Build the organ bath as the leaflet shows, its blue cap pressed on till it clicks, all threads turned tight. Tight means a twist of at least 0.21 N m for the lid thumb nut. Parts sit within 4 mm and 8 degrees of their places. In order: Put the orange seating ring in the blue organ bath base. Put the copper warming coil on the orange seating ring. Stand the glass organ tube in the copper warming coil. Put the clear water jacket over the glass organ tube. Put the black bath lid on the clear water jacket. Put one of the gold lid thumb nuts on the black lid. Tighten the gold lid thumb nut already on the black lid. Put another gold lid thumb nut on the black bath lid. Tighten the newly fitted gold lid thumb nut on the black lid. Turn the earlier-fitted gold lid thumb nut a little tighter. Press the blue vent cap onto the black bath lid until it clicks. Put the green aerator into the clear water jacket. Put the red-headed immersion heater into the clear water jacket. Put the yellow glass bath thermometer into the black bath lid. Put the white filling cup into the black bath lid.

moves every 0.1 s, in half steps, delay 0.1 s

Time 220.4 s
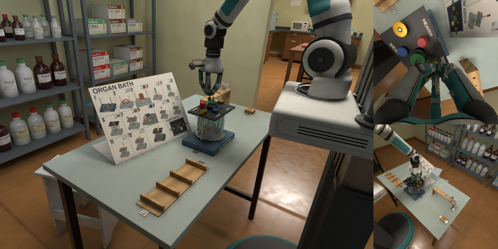C525 R533584512500600500541500591002t500491647i509498647m504508649r494507647l491497647e581448462

R503518498r508489491
Rt499506496m491491493r508490492
hold
R503500500
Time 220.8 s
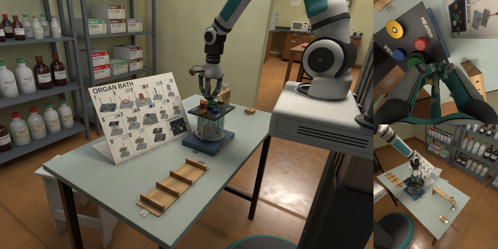C525 R533587512500600500541500591002t500491646i509498647m504508648r494507647l491497647e580448463

hold
Rt499505498i493502496m493493495r506492494l509504495
Rt500502499i498501499m498497498r502497498l503501498
Rt500499500i501500500m500501500r500501500l499500500
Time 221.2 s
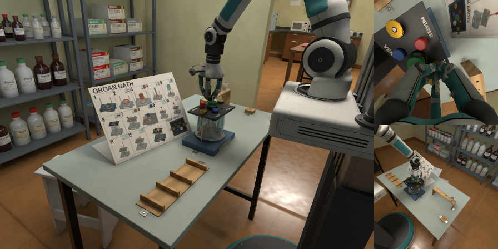C525 R533587512500600500541500591002t500491647i509498647m504508648r494508647l491497647e580449463

hold
Rt500499500i501499500m501501500r499500500l499500500
Rt500499500i501499500r499500500
Rt500497499i503499499m502502499r498502499l497499499
Rt500493500i506498500m504505499r497505499l494498500
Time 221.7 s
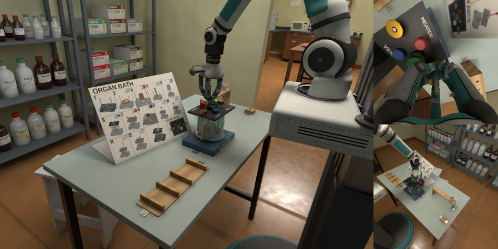C525 R533588512500600500541500591006t500489647i511497648m506510649r492509648l489497647e580449463

Rt500494500i505498500m504504499l495498500
R502498499t500497501i503499500m503503499r499503500
Rm501501499l499500500
hold
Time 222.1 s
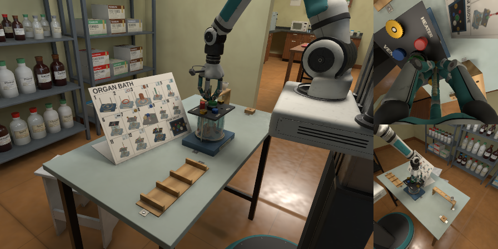C525 R533588512500600500541500591017t500484647i515495647m509513647r490513647l484495647e580449463

hold
R503478500
R503456500
R502430499
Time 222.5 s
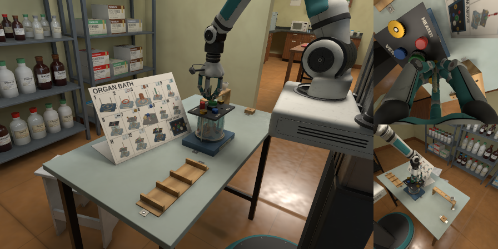C525 R533583512500600500541500591016t500484647i515495647m509513646r490513647l484495647e582447460

R503414500
R505400507
R507398517t500499500i502499500m501501500r499501500l499499500
R516412543500502500500t500495500i505498500m503503500r497504500l496498500
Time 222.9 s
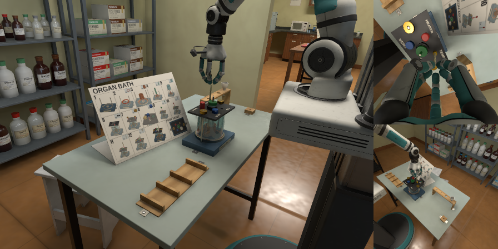C525 R534563513499600501541500591016t500484647i515495647m509513646r490513647l484495647e591442452

R524434569499504498500t500492500i508497500m505506500r495507500l493497500
R529464590499506498500t500489500i510497500m507508500r494509500l490497500
R532490600500508500500t500489500i511496500m507510500r493510500l489496500
R536512602500510500500t500489500i511496500m507510501r493509501l488496501
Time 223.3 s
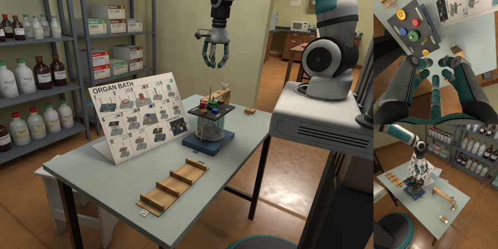C525 R539554531500600500545500590036t500473647i524492647m515521646r485521646l476492646e591444457

R535522600502510499500r495507500l491497500
R534530599502508499500m503504500
R534532596502508499500
R533536594502508499500i501500500
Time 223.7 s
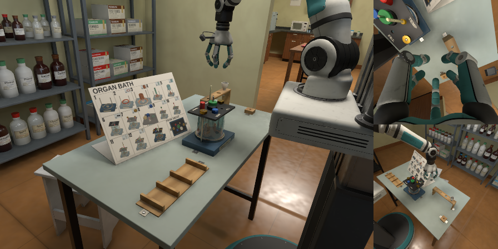C525 R546560552500600500550500586052t500466647i532489647m520527647r480528646l467489646e588450472

R533536594503508500500
R533536594501508502500
R533534594501508502500
R531536596503510500500
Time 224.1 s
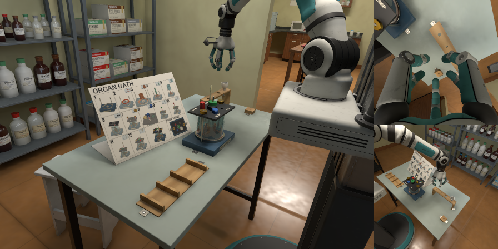C525 R553568573500600499556501583052t500466647i532489647m520528646r480528646l467489646e586461488

R533538594502510499500
R532540593502508499500
R531540591503508500500
R531542588503506500500
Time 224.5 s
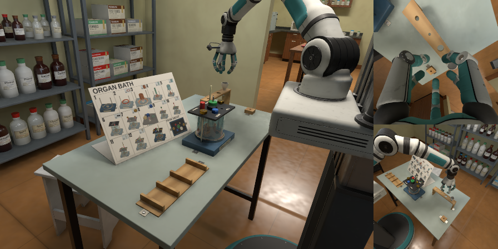C525 R560577594500600499561501579052t500466647i532489647m520528646r480528646l467489646e587476503

R527544579503504500500
R519544555
R511536529
R504518509
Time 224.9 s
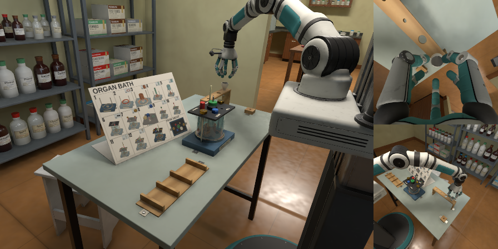C525 R564586606500600500563500578052t500466647i532489647m520528646r480528646l467489646e588491512

hold
hold
R500498497
hold
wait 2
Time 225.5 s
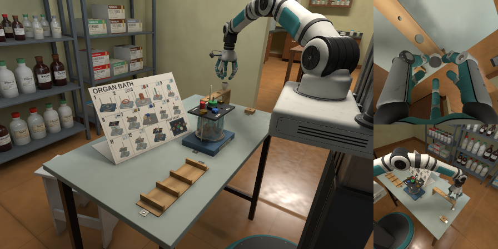C525 R564587607500600500562500578052t500466647i532489647m520528646r480528646l467489646e588492513

R499496496
hold
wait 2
R502512496500502500500
R501526494
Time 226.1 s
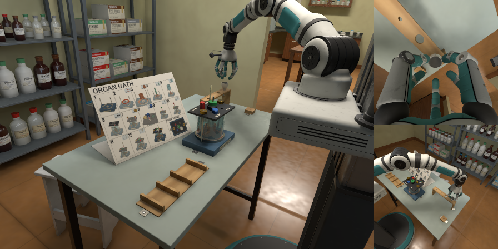C525 R564587607500600501563500578052t500466647i532489647m520528646r480528646l467489646e588492513

R502536496
R500534497t500503500i498501500m499499500r501499500l501501500
R500528497t500506500i495502500m497496500r503496500l504502500
R500518497t500509500i491503500m495493500r505493500l508503500
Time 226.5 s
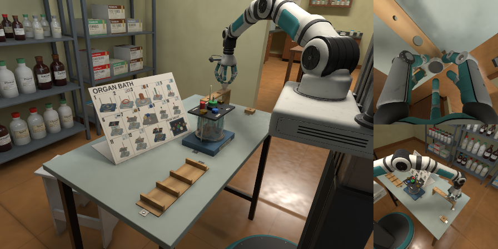C525 R564595607500600500563500578051t500467647i532490647m520527646r480528646l467489646e587496514

R502508496t500506500i489503500m494491500r506491500l510503500
Rt500506500i495502500m496494500r506492500l510503500
Rt500505500i495502500m497496500r503496500l505501500
R500498497t500504498i495502497m498497498r502497498l503501498
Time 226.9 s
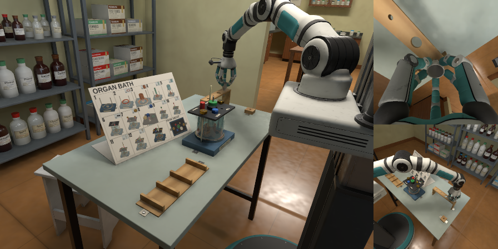C525 R564597606500600500563500578036t500474648i524492648m516521647r485521648l475492647e587496514

Rt500507496i489504494m493492495r505492495l508503495
Rt500511494i484505491m490487492r509487492l514504492
R500494497i484505492m490487492r510487492l515505493
R500476497l514504493
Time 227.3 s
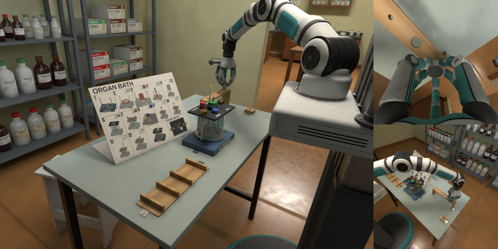C525 R564597606500600500563500578033t500476646i523493646m515520646r485520646l476492646e587496514

R500454497r509488493
R501428492i486505493r508488493
R499412481
R493410456
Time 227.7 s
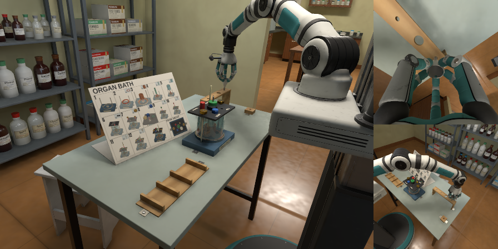C525 R564586606500600501563500578033t500476646i522492646m515520646r486520646l476493646e588488511

R489422429
R486442407
R483460397
R482474392
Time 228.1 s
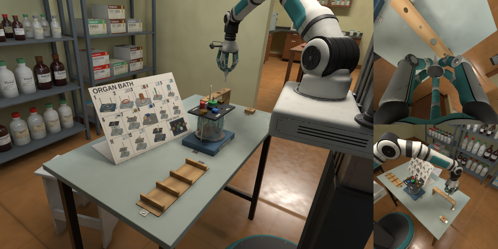C525 R561572590500600501563499578033t500476646i522492646m515520646r486520646l476492646e588468497

R484480391
R484486388
R483490387
R482494388
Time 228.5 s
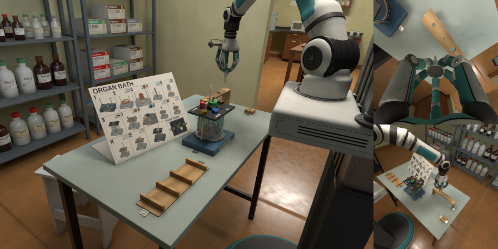C525 R557568567500600501563499578033t500476646i522492646m515520646r486520646l476492646e589455481

R483496390
R483496390
R483494390
R483494390
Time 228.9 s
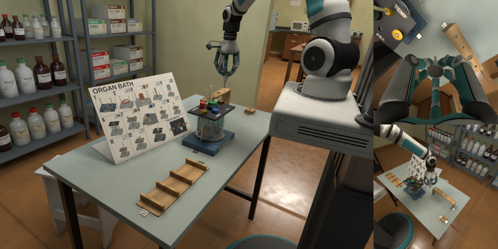C525 R553568543500600501563499578033t500476646i522492646m515520646r486520646l476492646e591447466

R483496390i486506493
R483500390
R484502391
R485508393
